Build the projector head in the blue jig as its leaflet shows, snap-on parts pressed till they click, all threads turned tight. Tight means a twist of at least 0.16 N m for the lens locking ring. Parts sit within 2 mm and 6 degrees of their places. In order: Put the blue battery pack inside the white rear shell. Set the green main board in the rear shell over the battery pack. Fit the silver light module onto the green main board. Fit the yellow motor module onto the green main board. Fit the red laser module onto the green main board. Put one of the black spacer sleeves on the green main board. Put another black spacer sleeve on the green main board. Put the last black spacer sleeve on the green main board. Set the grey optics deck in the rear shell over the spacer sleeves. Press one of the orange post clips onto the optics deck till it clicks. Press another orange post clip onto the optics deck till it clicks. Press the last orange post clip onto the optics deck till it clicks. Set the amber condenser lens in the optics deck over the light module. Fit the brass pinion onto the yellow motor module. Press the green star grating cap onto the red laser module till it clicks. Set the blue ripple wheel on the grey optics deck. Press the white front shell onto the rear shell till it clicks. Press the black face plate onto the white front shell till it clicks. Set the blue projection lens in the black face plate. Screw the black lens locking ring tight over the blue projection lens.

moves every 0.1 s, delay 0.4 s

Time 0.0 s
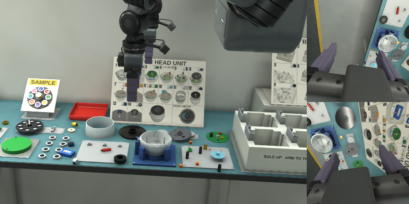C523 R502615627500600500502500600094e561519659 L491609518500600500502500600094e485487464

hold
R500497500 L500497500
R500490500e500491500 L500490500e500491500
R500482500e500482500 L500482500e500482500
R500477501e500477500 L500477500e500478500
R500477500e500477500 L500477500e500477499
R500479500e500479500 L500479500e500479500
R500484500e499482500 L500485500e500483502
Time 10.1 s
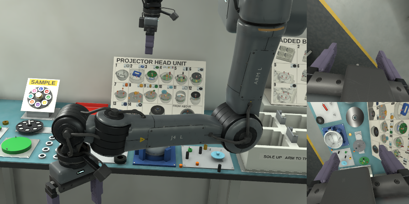C523 R503602615497600499504502600094e564506647 L465643424500600500576500565094e553595443

B511500439
B512500434
B513499429
B514499426
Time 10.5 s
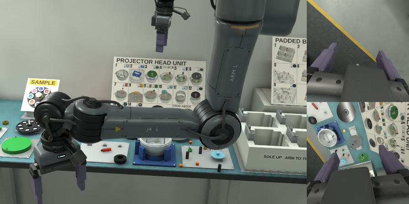C523 R516601624497600499518501598094e580506647 L451642441500600500585500553094e542595446

B515499423
B515499421
B515499419
B514499419
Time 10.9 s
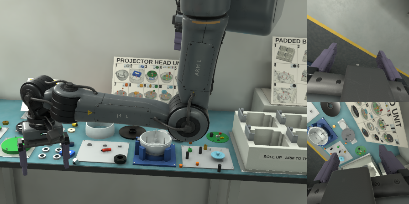C523 R537602634497600500538502592094e604506643 L436643468500600500594500534094e527595454

B514498420
B515498421
B514499423
B513499425
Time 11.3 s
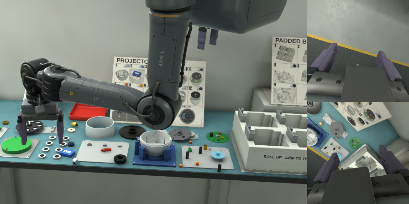C523 R565601639497600501560502580094e631506632 L426643503500600500599500510094e510595467

B513499429
B512500434
B511500439
B510499445
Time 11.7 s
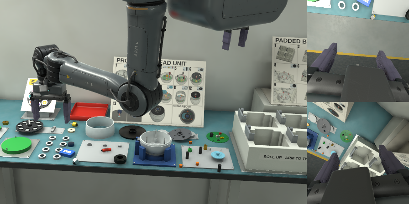C523 R592601637497600501577502563094e655506614 L424642539500600500599500486094e498595484

B509499451
B508500458
B507500465
B505500473
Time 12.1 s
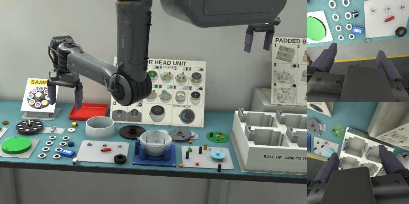C523 R614602631497600502588502547094e671506595 L430643568500600500594500466094e491595500

B503500481
B502500489
hold
hold
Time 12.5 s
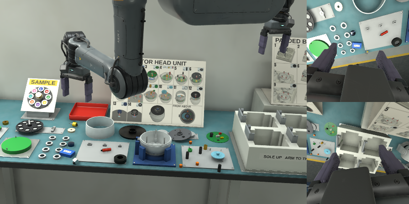C523 R626602625497600502594502535094e680506581 L436642585500600500589500455094e488595511

hold
hold
hold
E504502
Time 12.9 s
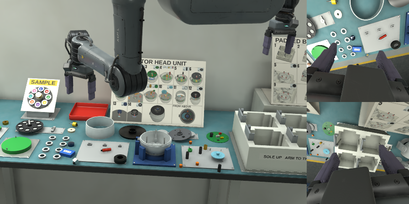C523 R629601624498600502594502533094e682506577 L438642589500600500588500453094e487595515

E523501
E553498
E586495
E610492
E619491
E611492
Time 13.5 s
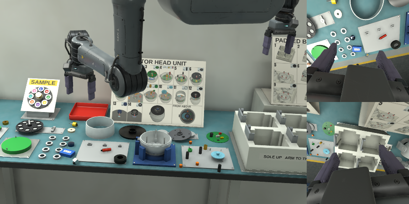C523 R629601624498600502594501533094e682506577 L438643589500600500588500453094e487595515

E587493
E552496
hold
hold
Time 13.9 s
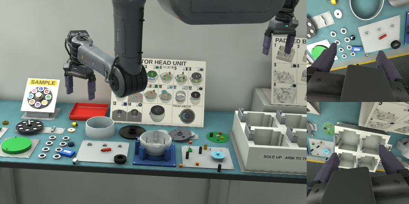C523 R629601624498600502594501533094e682506577 L438643589500600500588500453094e487595515

hold
hold
hold
hold
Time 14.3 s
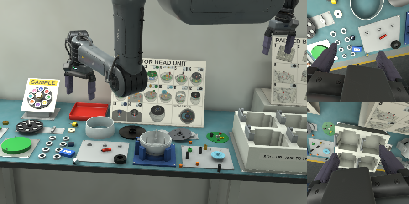C523 R629601624498600502594501533094e682506577 L438643589500600500588500453094e487595515

hold
R498501501500499500500
R493504503501498502500
R486507506503496503500
R479510508505493504500
R472513511506491506500
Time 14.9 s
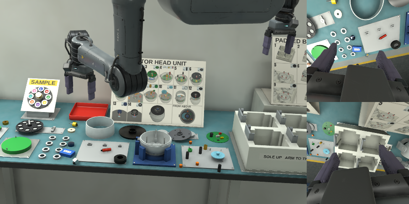C523 R629602624498600502594501533094e682507577 L438643589500600500588500453094e487595515

R466515512507490507500
R460516514509490508500
R455516515511490508500e493533506
R452515514512490508500e492539503
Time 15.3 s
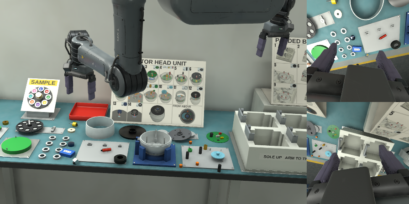C523 R622605627492599507591504541094e681510579 L438643589500600500588500453094e487595515

R450514514513491509500e490540500
R449513514514493509500e488541498
R450511513514495508500e486544495
R453509512514498506500e483547491
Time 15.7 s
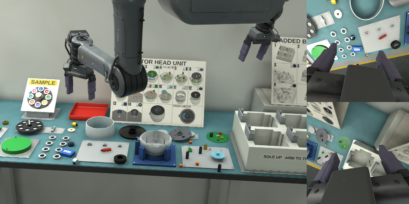C523 R604612634479596519583507555094e679523582 L438643589500600500588500453094e487595514

R458509510513501505500e480547486
R464509507512504503500e478547480
R472510505509506501500e476546476
R480512501506508499500e474544472
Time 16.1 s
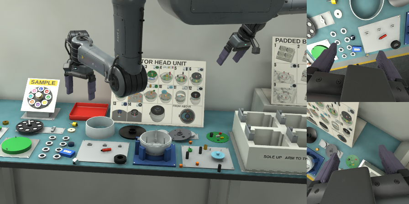C523 R582618640466587536576504564094e673542581 L438643589500600500588500453094e487595514

R487515497503510496500e472541468
R494518491499511495500e470537465
R499521484496511494500e470532463
R503523478492511493500e470528463
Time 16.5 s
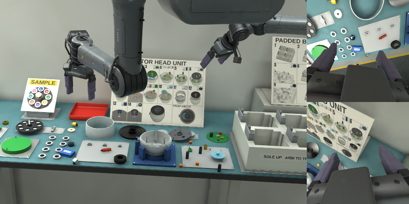C523 R567622644466579551580496559094e663563574 L438643589500600500588500453094e487595514

R505524472489510493500e469523464
R505524468487509493500e470518465
R505524464485508493500e471513466
R504522461484506494500e473510469
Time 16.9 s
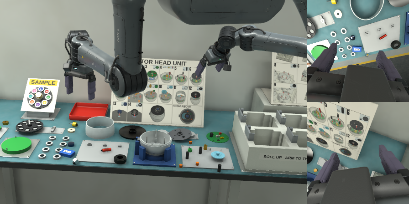C523 R565631638482584552588491546094e650580559 L438643589500600500588500453094e487595515

R503519460484505496500
R502516462484504497500
R501513465485503498500
R499510469487503499500
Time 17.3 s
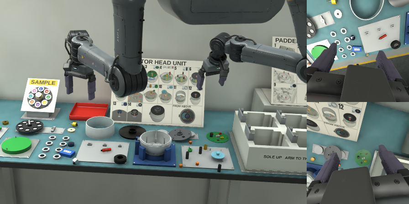C523 R567641623496594534593491536094e635588543 L438642589500600500588500453094e487595515

R499507473490502499500e489500487
R499504480492501500500e494499492
R499503487495501500500e495499495
Re497500497
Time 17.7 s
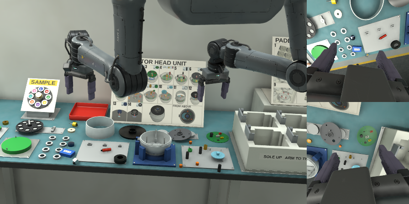C523 R567648607500599511595497532094e624591530 L438642589500600500588500453094e487595515

R500500499499500500500
hold
hold
hold
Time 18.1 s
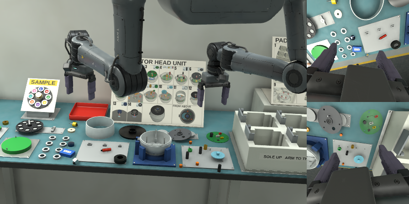C523 R566650599500600500595500530094e620591526 L438642589500600500588500453094e487595515

L499503496500492500500
L497507491500482500460
L495517484500471500460
L494526480500461500460
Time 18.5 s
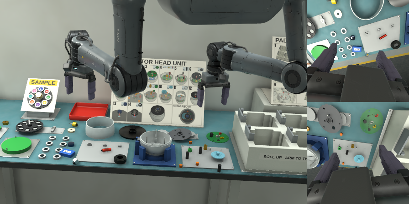C523 R566650599500600500595500530094e618591525 L438643589500600500588500453094e487595515

L493531477500455500500
L493533476500453500465
L492534475500452501500
L493533475500453501500
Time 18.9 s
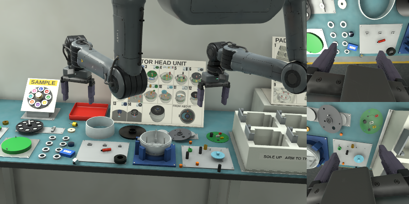C523 R566650599500600500595500530094e618591525 L436648584500600500599500485087e487595511

L493532476500455500500
L493529479500458500500
L495522484500467501500
L497515489500478501500
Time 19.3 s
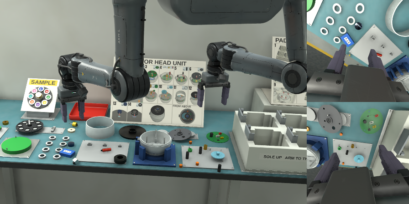C523 R566650599500600500595500530094e618591525 L432665572500600500578500562045e491595504

L498508494500489500500
hold
hold
hold
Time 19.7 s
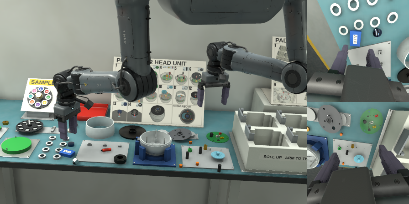C523 R566650599500600500595500530094e619591525 L430674565500600500541500591045e494595507

L501510499500500500500
L502520499
L504526499499500500500
L503528498
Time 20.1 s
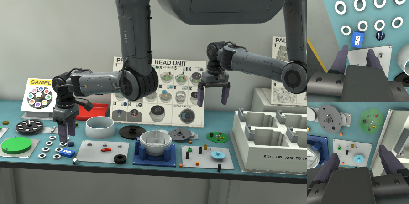C523 R566650599500600500595500530094e619591525 L429675564500600500535500594045e495595508

L501525498
L501520499
L501511500
hold
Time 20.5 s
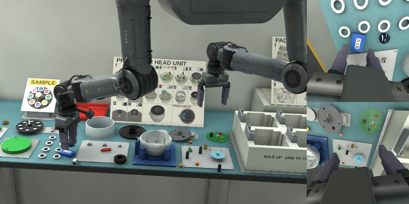C523 R566650599500600500595500530094e619591525 L430685563500600499535501594045e495595511

hold
L500500500500500500484
L500500500
hold
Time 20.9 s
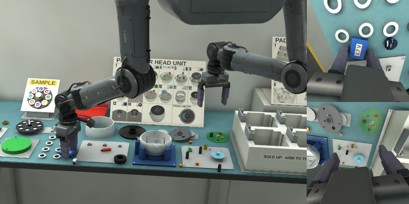C523 R566650599500600500595500530094e619591525 L431692563500600499535501594045e493595514

hold
hold
hold
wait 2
L500489500
